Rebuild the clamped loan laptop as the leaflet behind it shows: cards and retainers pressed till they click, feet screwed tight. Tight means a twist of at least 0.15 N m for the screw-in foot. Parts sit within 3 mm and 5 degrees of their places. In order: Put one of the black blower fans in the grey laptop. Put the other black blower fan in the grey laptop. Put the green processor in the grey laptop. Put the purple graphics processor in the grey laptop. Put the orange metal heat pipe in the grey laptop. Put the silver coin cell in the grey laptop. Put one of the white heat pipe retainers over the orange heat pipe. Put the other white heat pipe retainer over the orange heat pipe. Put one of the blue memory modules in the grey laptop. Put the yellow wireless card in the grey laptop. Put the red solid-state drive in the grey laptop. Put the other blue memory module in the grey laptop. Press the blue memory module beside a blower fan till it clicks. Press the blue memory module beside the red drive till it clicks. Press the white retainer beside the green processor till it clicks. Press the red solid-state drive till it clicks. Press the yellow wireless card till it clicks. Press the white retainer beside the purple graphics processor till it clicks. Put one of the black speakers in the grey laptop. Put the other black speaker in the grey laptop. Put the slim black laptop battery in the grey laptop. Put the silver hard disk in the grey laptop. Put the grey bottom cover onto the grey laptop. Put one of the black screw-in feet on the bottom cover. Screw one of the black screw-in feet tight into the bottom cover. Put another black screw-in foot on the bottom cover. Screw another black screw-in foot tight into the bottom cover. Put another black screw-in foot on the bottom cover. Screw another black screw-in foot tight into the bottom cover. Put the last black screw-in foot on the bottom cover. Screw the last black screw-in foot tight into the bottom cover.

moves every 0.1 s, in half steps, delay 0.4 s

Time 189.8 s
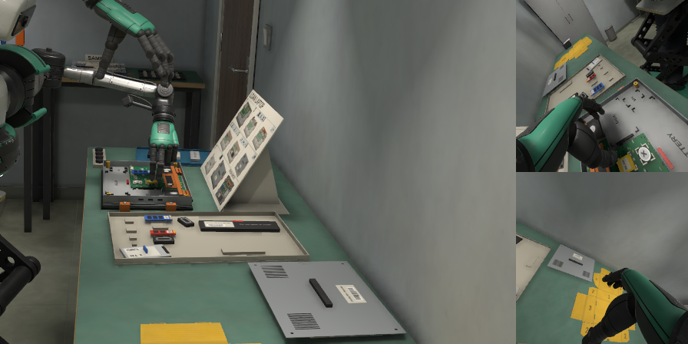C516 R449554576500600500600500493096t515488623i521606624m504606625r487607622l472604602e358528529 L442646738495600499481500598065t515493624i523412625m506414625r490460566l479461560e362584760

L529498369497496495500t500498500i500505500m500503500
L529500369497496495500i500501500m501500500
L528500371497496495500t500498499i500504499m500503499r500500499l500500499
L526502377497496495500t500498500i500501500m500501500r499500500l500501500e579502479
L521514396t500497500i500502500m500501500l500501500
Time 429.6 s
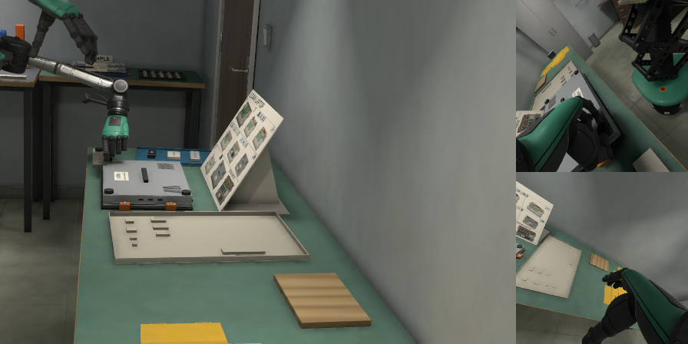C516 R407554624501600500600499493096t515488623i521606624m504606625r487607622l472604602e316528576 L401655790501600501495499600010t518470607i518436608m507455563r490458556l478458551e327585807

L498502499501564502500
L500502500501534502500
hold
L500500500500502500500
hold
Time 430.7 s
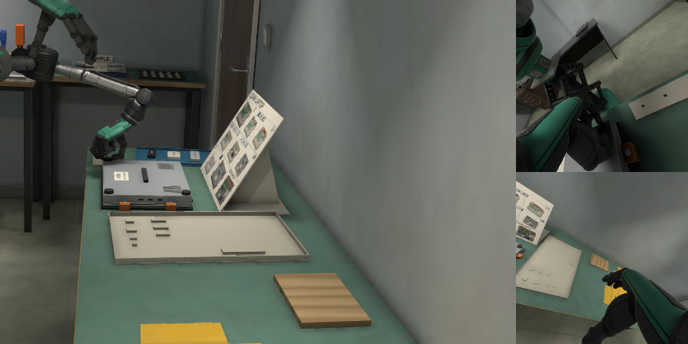C516 R407554624501600500600499493096t515488623i521606624m504606625r487607622l472604602e315528576 L401655789501600500593499536010t518470607i518436608m507455563r490458556l478458551e346588802

L502500501500448500500t500503500i500497500
L501500502500422500500t500503500i500497500
L501500502500400500500m500501504r500501502l500501502
L501498502501388498500i499499500m500501507r500501506l500502505
L499498504499384498500t499500500m500501507r500501505l500501504
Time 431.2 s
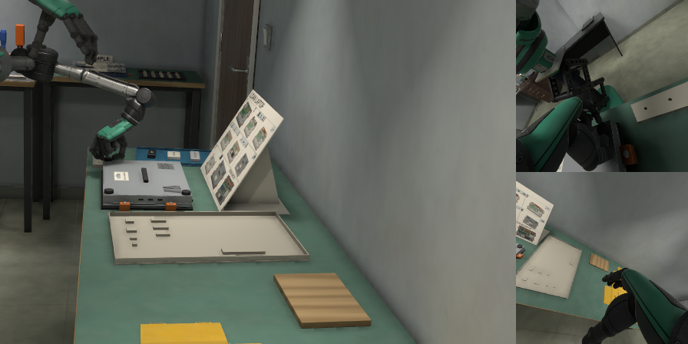C516 R407554624501600500600499493096t515488623i521606624m504606625r487607622l472604602e315528576 L401655789500600501588499547013t518472607i518435608m507455563r490459556l478458551e345588802

Re499500502 L499498504499384498500m500500506e404482515
L499498504498384499500m500500504r500500502l501500502
L499498502499386498500m500500503r500500502
L498500501501388498500r500500502l500500502
L498498499501398498500r500500502l500500502e420478490
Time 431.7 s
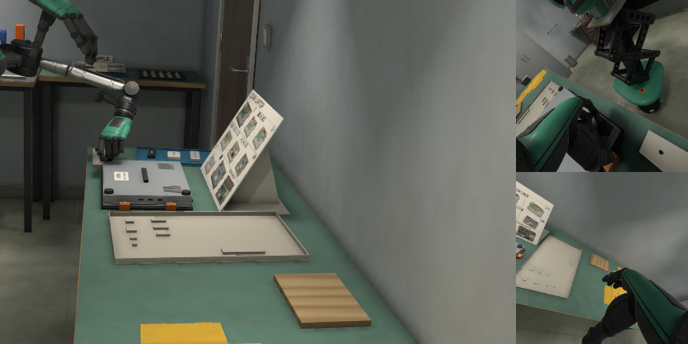C516 R407554624500600500600500494096t515488623i521606624m504606625r487607622l472604602e315528576 L401655790500600501519499598016t518475607i517432608m507457569r490460561l478460555e331585806

L498498501501408498500r500500502
L498498501501416498500r500500502
L498500499499428498500
L499498498499436498500l501501501
L499498498500438500500e488494497
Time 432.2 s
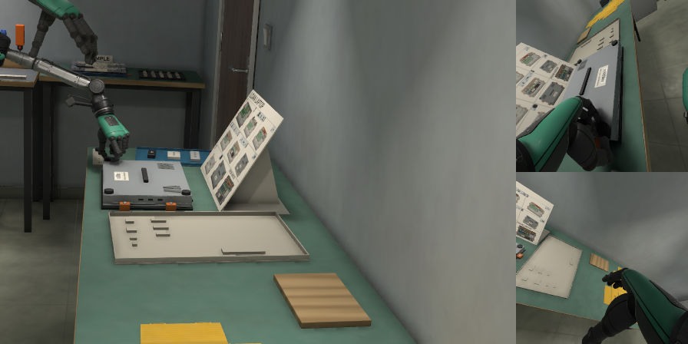C516 R406554624501600500600499493096t515488623i521606624m504606625r487607622l472604602e315528576 L401655790499600501426498567016t517475607i517431608m507457574r490460564l478460558e307580806

L499500498500434500500
L500500500500430500500
L499500502500426500500
L499498502500416500500
L500498500500400500500e550534514
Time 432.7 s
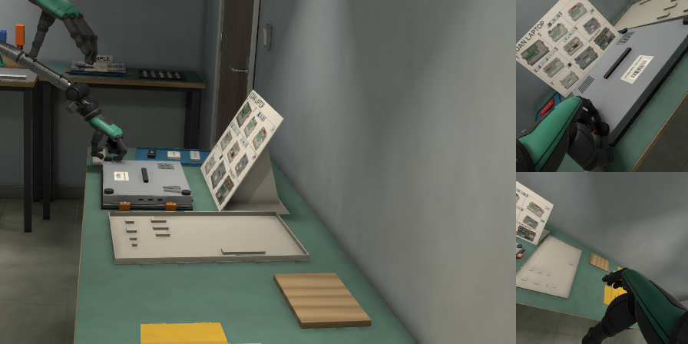C516 R407554624501600500600499493096t515488623i521606624m504606625r487607622l472604602e315527576 L400655790499600501400499507016t517475607i517431608m507457574r490460566l479461559e300573804

L498500499502388501500
L499500498502384501500
L501500498502384501500
L501500498501384502500
L499500496501398504500t501494500i501505500
